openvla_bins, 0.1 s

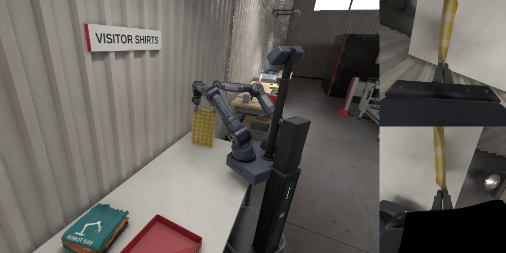R 209 -128 1728, -3 90 43, 18 -42 89, 3. L 60 -135 1756, -3 90 44, -18 43 -89, 3. Base. Camera 889, 4 -92 -39

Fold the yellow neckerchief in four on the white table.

127 134 124 130 128 128 13 127 134 124 129 128 128 6 128 128 128
